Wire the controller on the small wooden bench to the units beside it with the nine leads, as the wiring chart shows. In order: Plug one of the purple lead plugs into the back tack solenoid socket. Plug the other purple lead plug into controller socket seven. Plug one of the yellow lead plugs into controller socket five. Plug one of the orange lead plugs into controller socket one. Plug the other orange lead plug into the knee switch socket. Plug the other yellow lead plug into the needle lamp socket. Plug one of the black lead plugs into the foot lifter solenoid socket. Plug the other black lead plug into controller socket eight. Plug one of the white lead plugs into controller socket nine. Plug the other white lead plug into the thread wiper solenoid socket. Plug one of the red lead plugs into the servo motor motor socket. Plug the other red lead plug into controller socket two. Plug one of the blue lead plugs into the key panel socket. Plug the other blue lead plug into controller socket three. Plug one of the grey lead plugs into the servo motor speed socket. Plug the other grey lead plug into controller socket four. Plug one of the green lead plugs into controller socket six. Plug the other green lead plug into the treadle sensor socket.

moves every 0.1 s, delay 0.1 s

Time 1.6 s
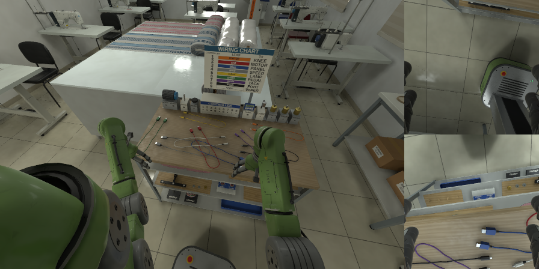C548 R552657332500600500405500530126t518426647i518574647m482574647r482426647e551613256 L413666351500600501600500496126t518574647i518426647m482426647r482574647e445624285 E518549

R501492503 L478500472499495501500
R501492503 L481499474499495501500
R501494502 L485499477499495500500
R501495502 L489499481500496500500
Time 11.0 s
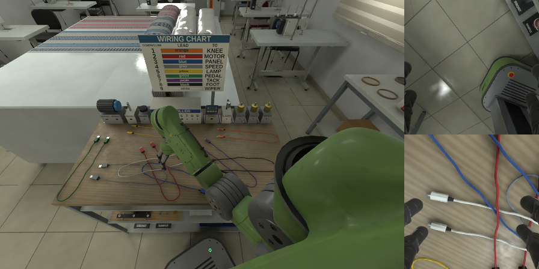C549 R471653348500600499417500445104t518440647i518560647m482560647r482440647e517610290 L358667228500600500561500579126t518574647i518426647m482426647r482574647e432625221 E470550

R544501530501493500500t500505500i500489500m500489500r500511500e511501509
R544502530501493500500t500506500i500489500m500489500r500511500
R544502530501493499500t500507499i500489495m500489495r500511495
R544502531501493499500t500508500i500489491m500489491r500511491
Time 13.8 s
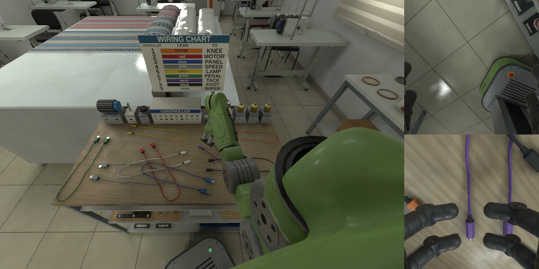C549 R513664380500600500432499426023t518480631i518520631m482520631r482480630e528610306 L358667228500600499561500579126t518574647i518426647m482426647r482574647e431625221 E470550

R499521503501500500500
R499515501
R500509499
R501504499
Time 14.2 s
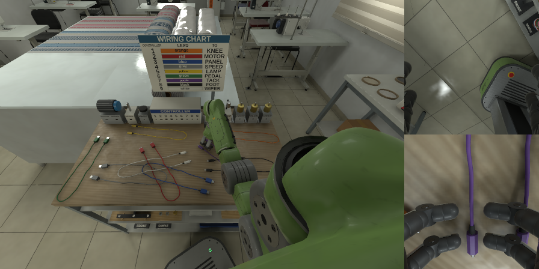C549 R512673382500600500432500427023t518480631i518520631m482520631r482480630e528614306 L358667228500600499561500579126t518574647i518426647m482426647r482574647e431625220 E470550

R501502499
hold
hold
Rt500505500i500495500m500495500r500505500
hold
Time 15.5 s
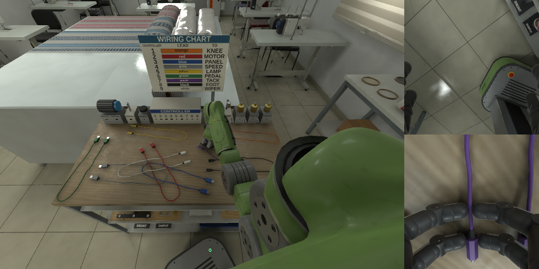C549 R512674382500600500432500426002t518490631i518508631m482514631r482486631e528615306 L358667228500600499561500579126t518574647i518426647m482426647r482574647e431625221 E470550

Rt500504500i500495500
Rt500505500i500494500
Rt500500499i500498499m500498499r500502499
Rt500507494i500488492m500488494r500512494
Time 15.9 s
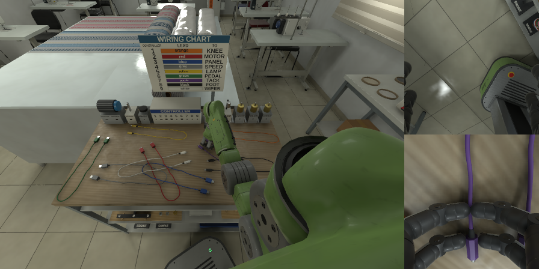C549 R512674382500600500432500427000t518492632i518507632m482514631r482486631e528615307 L358667228500600500561500579126t518574647i518426647m482426647r482574647e431625221 E470550

Rt500513489i500479484m500479487r500521487
Rt500518487i500474479m500475482r500525482
R501499499
R501496499i500476481m500477484
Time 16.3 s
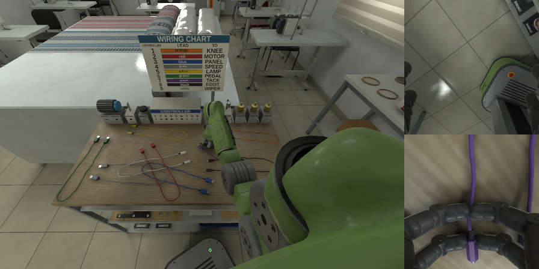C549 R512674382500600500432500426000t518494629i518503629m482511629r482488630e528615306 L358667228500600499561500579126t518574647i518426647m482426647r482574647e431625221 E470550

R501492500500501500500
R503487500500502500500
R509482500500504500500
R515478501500506500500
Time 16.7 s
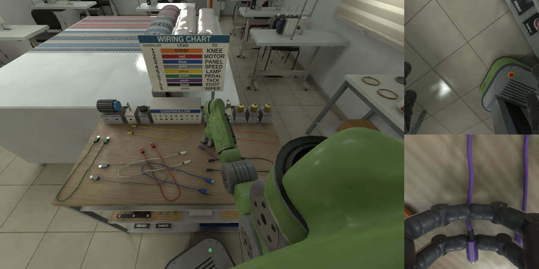C549 R513670382500600500431500428000t518494629i518503629m482510629r482488629e528614306 L358667228500600499561500579126t518574647i518426647m482426647r482574647e432625221 E470550

R523478502500510500500i500477482
R532481503500513500500
R540486504499515500500
R545492505499516500500
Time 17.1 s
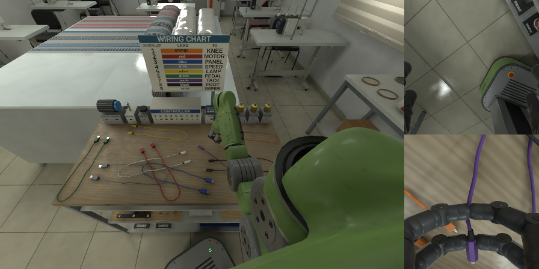C549 R524661383500600501420500440000t518494630i518504629m482510629r482488629e531611307 L358667228500600500561500579126t518574647i518426647m482426647r482574647e432625221 E470550

R547496506500516499500
R548498506500516499500
R549498506500516500500
R549498505500517500500e518495509
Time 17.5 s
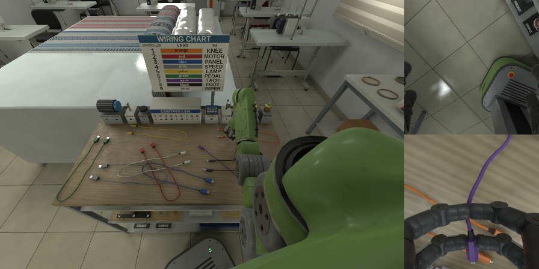C549 R545660386500600500408500462000t518494630i518504629m482510629r482488629e538609310 L358667228500600500561500579126t518574647i518426647m482426647r482574647e431625221 E470550

R548497506500517499500e518494510
R548497506500516499500e519494512
R544500507500515499500e518494513
R537503510501513499500
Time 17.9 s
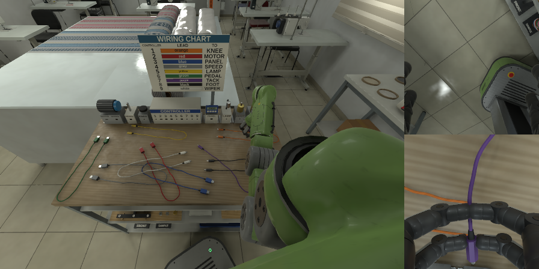C549 R566659389500600499401500486000t518494630i518504630m482511629r482488629e546607315 L358666228500600500561500579126t518574647i518426647m482426647r482574647e431625221 E470550

R527507513501509499500
R516510516501505500500
R507511517501503500500
R502509515
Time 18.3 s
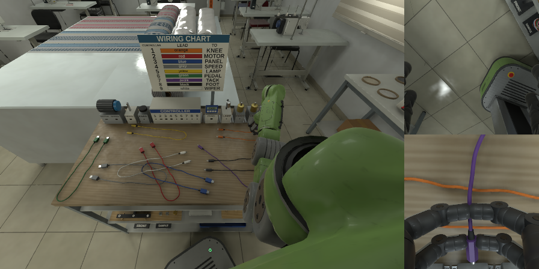C549 R576663396499600499400499499000t518494630i518504630m482511629r482488629e553605322 L357666228500600500561500579126t518574647i518426647m482426647r482574647e431625220 E470550

R499506510
R498502506
R499500502
hold
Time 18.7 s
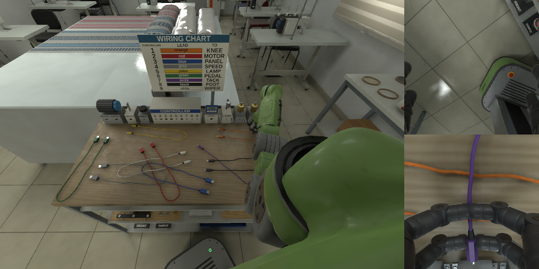C549 R576665400500600500400500499000t518494630i518504630m482511629r482488629e554604326 L358666228500600499561501579126t518574647i518426647m482426647r482574647e431625220 E470550

hold
hold
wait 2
R499499499
hold
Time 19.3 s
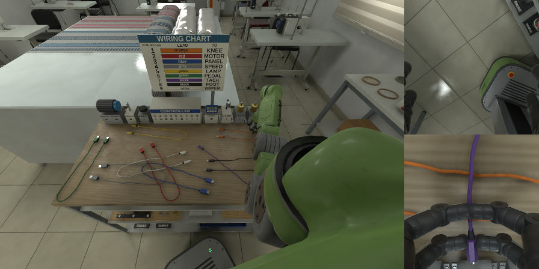C549 R576665400500600500400500499000t518494630i518504630m482511629r482488629e554604326 L358666228500600499561501579126t518574647i518426647m482426647r482574647e431625220 E470550

hold
hold
R500499501
R500499503
R499499507
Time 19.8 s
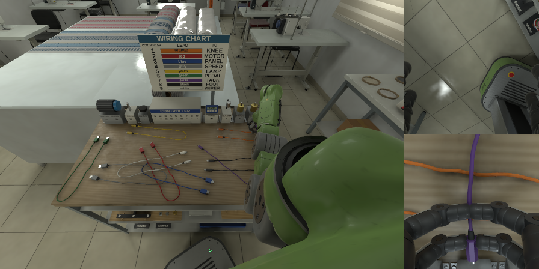C549 R576665401500600500400500499000t518494630i518504630m482511629r482488629e553604326 L358666228500600499561501579126t518574647i518426647m482426647r482574647e431625220 E470550

R499500510499501500500
R499500511
R499499511
R500499507500501499500
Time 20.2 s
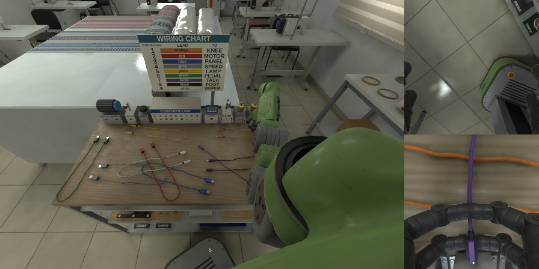C549 R575666405500600498400500500000t518494630i518504630m482511629r482488629e554601331 L358666228500600499561501579126t518574647i518426647m482426647r482574647e431625220 E470550

R500499504
hold
hold
R500499499
hold
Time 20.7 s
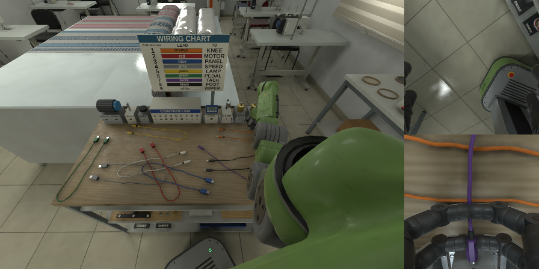C549 R575666407501600498400501501000t518494630i518504630m482511629r482488629e554600334 L358666228500600499561501579126t518574647i518426647m482426647r482574647e431625220 E470550

hold
R500499500500500501500
R500499502
R500498504
R500498506
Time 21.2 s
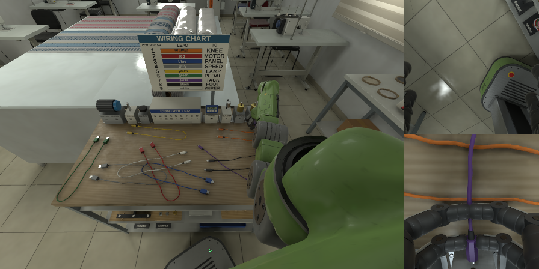C549 R575666408500600498400500501000t518494630i518504630m482511629r482488629e555599335 L358666228500600499561501579126t518574647i518426647m482426647r482574647e431625220 E470550

R500499507
R499499506
R500498505
R500498506
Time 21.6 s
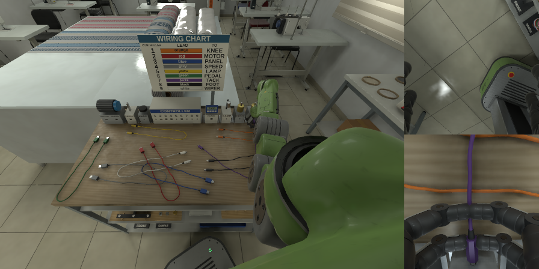C549 R575666411500600498400500501000t518494630i518504630m482511629r482488629e555596338 L358666228500600499561500579126t518574647i518426647m482426647r482574647e431625220 E470550

R500498508
R500498509
R500498510
R500499507
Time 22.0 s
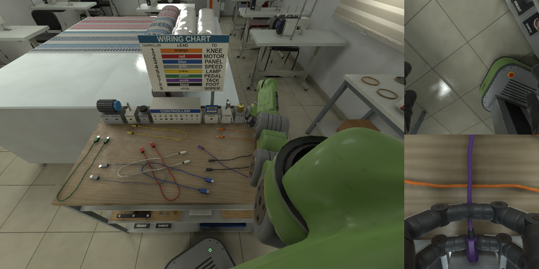C549 R575666414500600498400500501000t518494630i518504630m482511629r482488629e555594341 L357666229500600500561500579126t518574647i518426647m482426647r482574647e431625221 E470550

R500498507
hold
R500498504
R500498501
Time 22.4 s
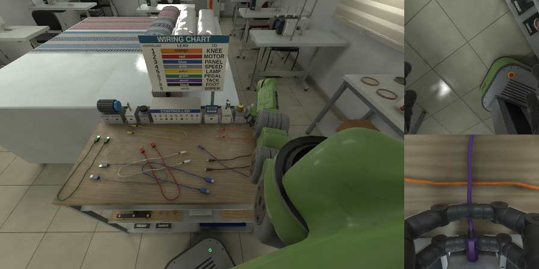C549 R575666414499600498400499501000t518494630i518504630m482511629r482488629e556593343 L357666229500600500561500579126t518574647i518426647m482426647r482574647e431625222 E470550

R500499499
R500499497
hold
hold
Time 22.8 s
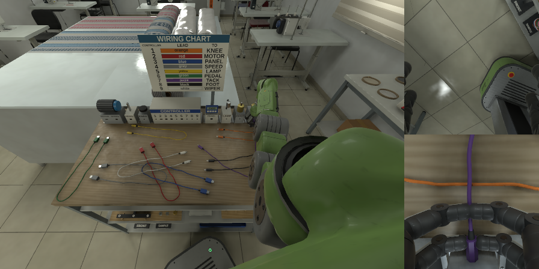C549 R575666412500600499400500501000t518494630i518504630m482511629r482488629e555595339 L357666228500600499561501579126t518574647i518426647m482426647r482574647e431625221 E470550

hold
R500499499
R500499501
R500499503
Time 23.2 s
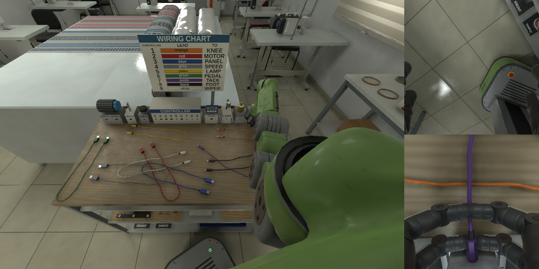C549 R575666412500600498400500501000t518494630i518504630m482511629r482488629e555595339 L358666228500600499561501579126t518574647i518426647m482426647r482574647e431625220 E470550

R500499505
R500499507
R500499509
R500499510
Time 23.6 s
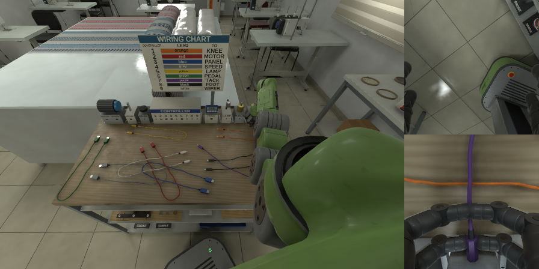C549 R575666414500600498400500501000t518494630i518504630m482511629r482489629e556594342 L358666229500600500561500579126t518574647i518426647m482426647r482574647e431625222 E470550

R500499511
Rr500524485
hold
R501499507e500501500
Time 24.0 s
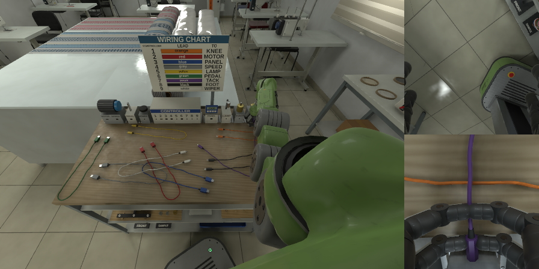C549 R575666416499600498400499501000t518494630i518504630m482511629r482489629e556592344 L358667229500600500561500579126t518574647i518426647m482426647r482574647e431625223 E470550

R501498503e499508496
R500499499r500524484
R500499497
R500499497
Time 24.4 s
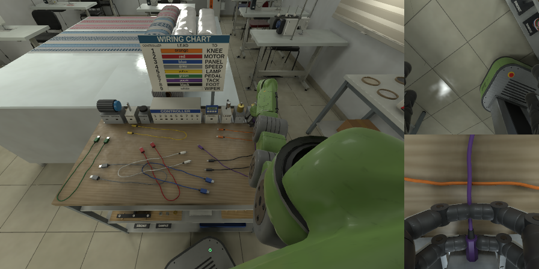C549 R575666413500600499400500501000t518494630i518504630m482511629r482488629e555597340 L357667228500600499561500579126t518574647i518426647m482426647r482574647e431625221 E470550

hold
hold
R500499497
R500499495
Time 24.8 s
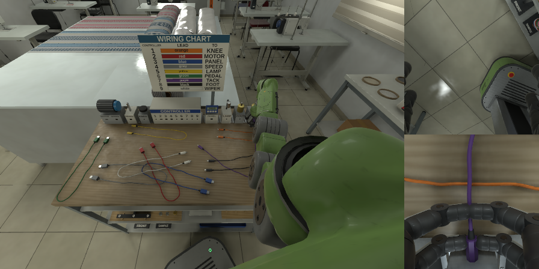C549 R575666412500600499400500501000t518494630i518504630m482511629r482488629e555597339 L358666228500600499561501579126t518574647i518426647m482426647r482574647e431625220 E470550

R500499491
R500499487
R500499485
R499499486
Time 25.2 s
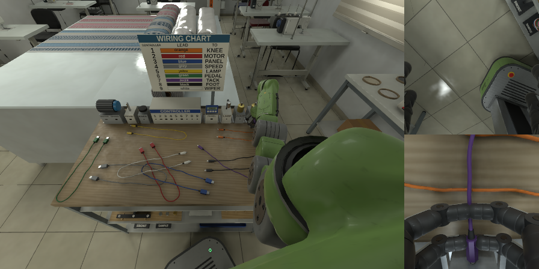C549 R575666409500600498400500501000t518494630i518504630m482511629r482488629e555599336 L358666227500600499561501579126t518574647i518426647m482426647r482574647e431625219 E470550

R500498491
R500500495
R500500498
hold
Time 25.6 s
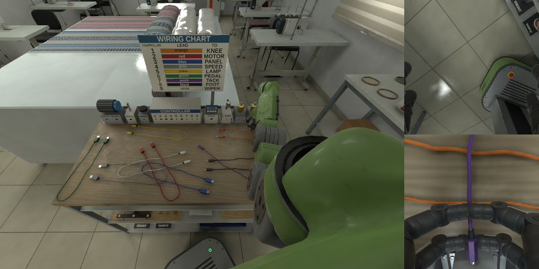C549 R575666407500600499400500501000t518494630i518504630m482511629r482488629e554603333 L358666228500600499561501579126t518574647i518426647m482426647r482574647e431625221 E470550

hold
hold
hold
hold
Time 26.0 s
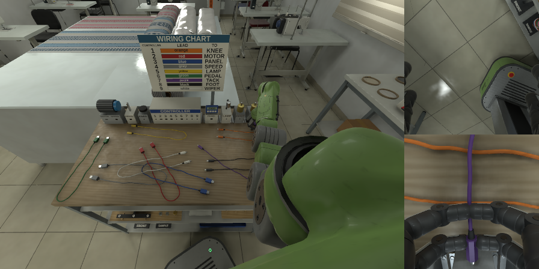C549 R575666406500600498400500501000t518494630i518504630m482511629r482488629e554603333 L358666228500600499561501579126t518574647i518426647m482426647r482574647e431625220 E470550

hold
hold
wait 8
R500499501
R500499502
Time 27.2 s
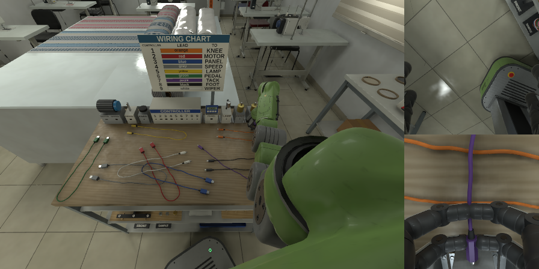C549 R575666406500600498400500501000t518494630i518504630m482511629r482488629e554603333 L358666228500600499561501579126t518574647i518426647m482426647r482574647e431625220 E470550

R500500504499499500500
R500500505
R500499506
R499499506
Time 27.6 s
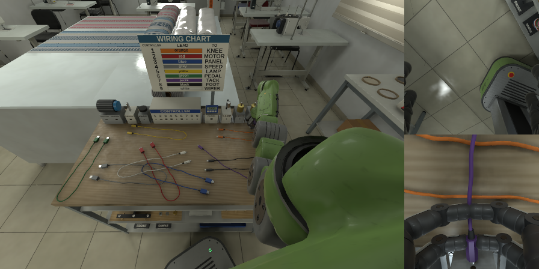C549 R575666409500600497400500500000t518494630i518504630m482511629r482488629e555600336 L358666228500600499561501579126t518574647i518426647m482426647r482574647e431625220 E470550

R500498506
R500498505
R500498505
R499499507
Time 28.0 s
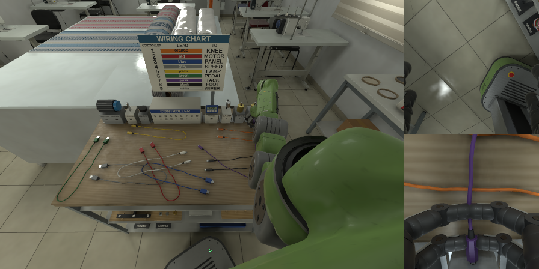C549 R575666412500600497400500500000t518494630i518504630m482511629r482488629e555597339 L358666228500600500561500579126t518574647i518426647m482426647r482574647e431625221 E470550

R500499508
R500498509
R500497510
R500497511
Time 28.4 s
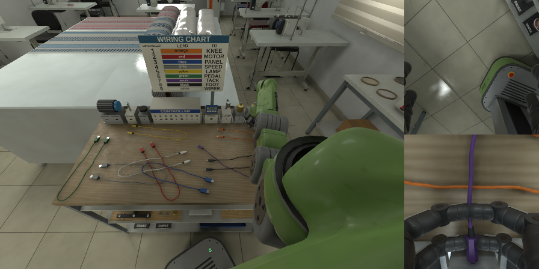C549 R575667414499600497400499501000t518494630i518504630m482511629r482488629e556595342 L357667229500600500561500579126t518574647i518426647m482426647r482574647e431625222 E470550

hold
hold
R500496507
R500496504
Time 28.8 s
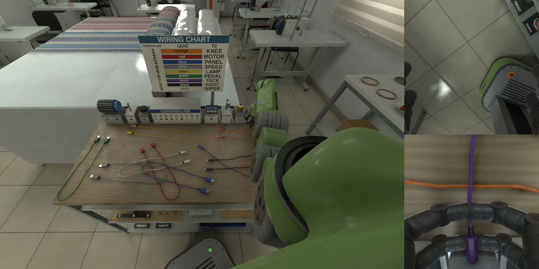C549 R575667414499600497400499501000t518494630i518504630m482511629r482488629e556595343 L357667229500600500561500579126t518574647i518426647m482426647r482574647e431625222 E470550

R500497502
R500497500
hold
hold
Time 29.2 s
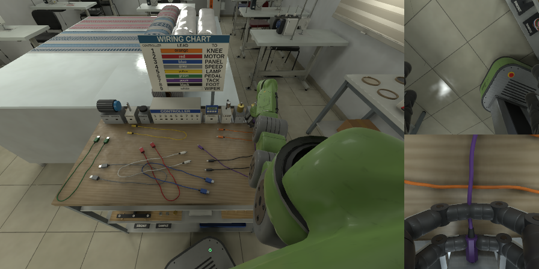C549 R575666412500600498400500500000t518494630i518504630m482511629r482488629e555597340 L357666228500600499561501579126t518574647i518426647m482426647r482574647e431625221 E470550

hold
R500498503
R500498504
R500498506
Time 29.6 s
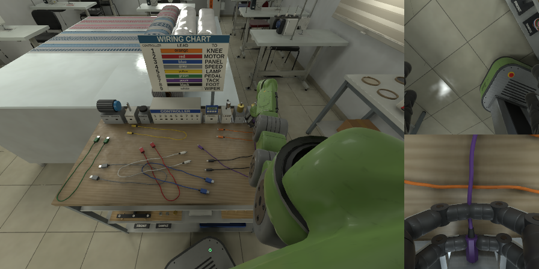C549 R575667412500600497400500500000t518494630i518504630m482511629r482488629e555597340 L357667228500600500561500579126t518574647i518426647m482426647r482574647e431625221 E470550

R500498508
R500498510
R500498510
R500497510
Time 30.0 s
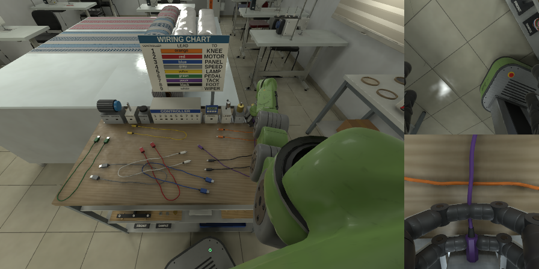C549 R575667414499600497400499501000t518494630i518504630m482511629r482489629e556594343 L358667229500600500561500579126t518574647i518426647m482426647r482574647e431625222 E470550

R500498511
R500498511
R500498510
R500498507
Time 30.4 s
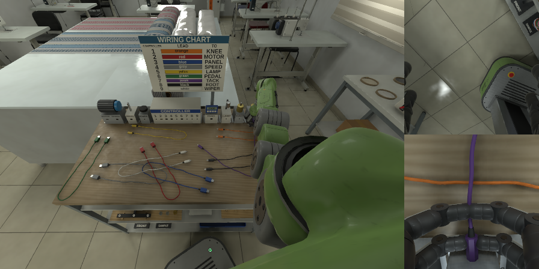C549 R575667416499600497400499501000t518494630i518504630m482511629r482489629e556593345 L358667229500600500561500579126t518574647i518426647m482426647r482574647e431625223 E470550

R500498503
R500499500
R500499497
R500499497
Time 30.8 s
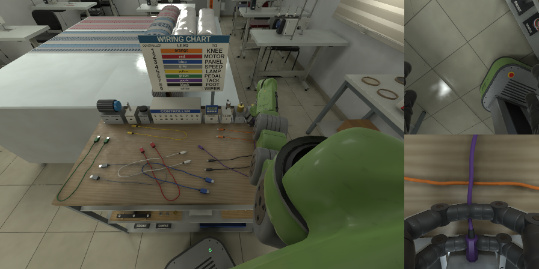C549 R575666413500600498400500500000t518494630i518504630m482511629r482488629e555596341 L357666228500600500561500579126t518574647i518426647m482426647r482574647e431625221 E470550

hold
hold
Rt500515489
Rt500509492i500485488m500484490r500517489
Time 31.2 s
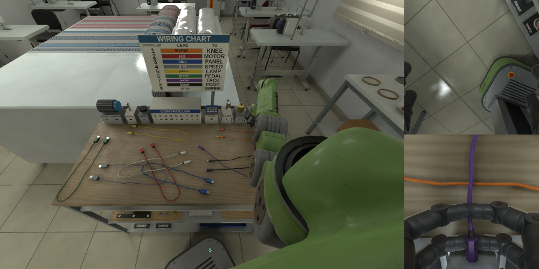C549 R575666412500600498400500500000t518494630i518504630m482511629r482488629e555597340 L358666228500600499561501579126t518574647i518426647m482426647r482574647e431625220 E470550

Rt500496499i500502497m500497498r500504497
Rt500488501i500514501m500507502r500493501
Rt500487502i500517502m500509502r500492502
Rt500487502i500517502m500509502r500491502
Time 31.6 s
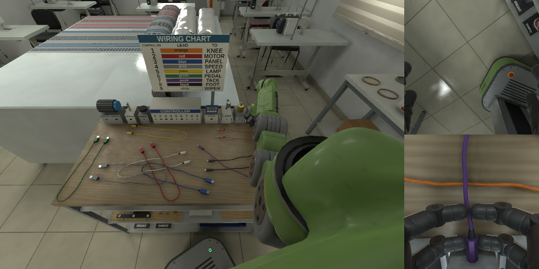C549 R575666412500600497400500500007t518487630i518510629m482514629r482486629e555596340 L358666228500600499561501579126t518574647i518426647m482426647r482574647e431625220 E470550

Rt500495501i500508501m500505501r500495501
Rt500499500i500502500r500499500
R500498499t500502500m500499500
R499496499i500498500m500499500
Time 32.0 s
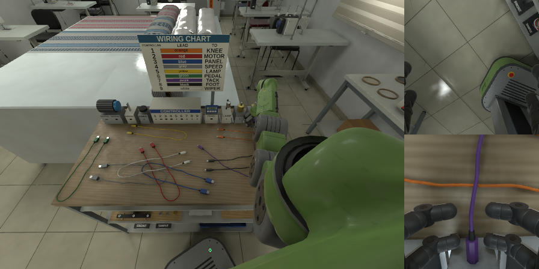C549 R575666412500600497400500500026t518479631i518521631m482520631r482480631e555597339 L358666228500600499561501579126t518574647i518426647m482426647r482574647e431625220 E470550

R499493499
R500488496
R501484491501499500500
R503483483501496500500
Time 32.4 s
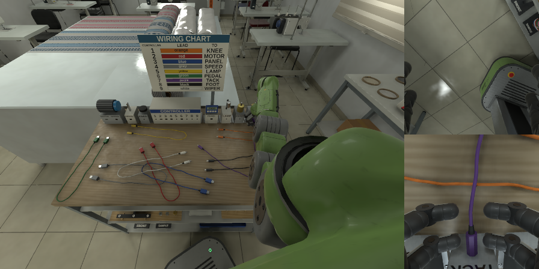C549 R575663411500600498400500500023t518480631i518519631m482519631r482480631e555596339 L358666228500600499561501579126t518574647i518426647m482426647r482574647e431625220 E470550

R507485475500493500500
R513491466500487500500
R518498460500481500500
R522505456500476500500
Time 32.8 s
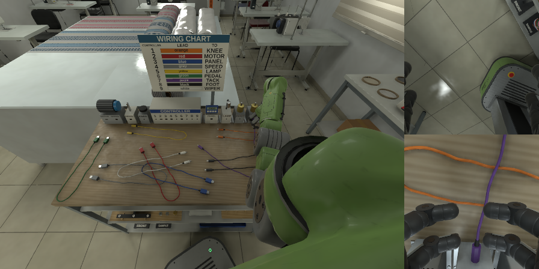C549 R579658400500600500401500485023t518480631i518519631m482519631r482480631e555602329 L358666228500600499561501579126t518574647i518426647m482426647r482574647e431625220 E470550

R524508455499474500500
R525509455499473500500
R525509456499472500500
R523509460499475500500
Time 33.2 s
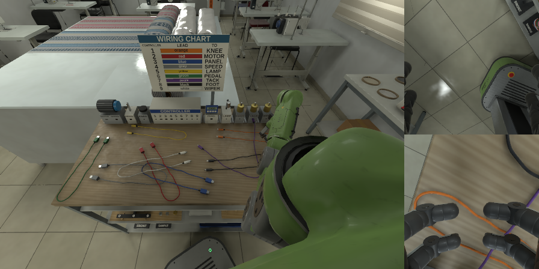C549 R590661381500600501415501448023t518480631i518519631m482519631r482480631e556608314 L357666228500600499561501579126t518574647i518426647m482426647r482574647e431625221 E470550

R519507466499479500500
R514505475499484500500
R509503484499490500500e500493490 Le500501500
R504501492
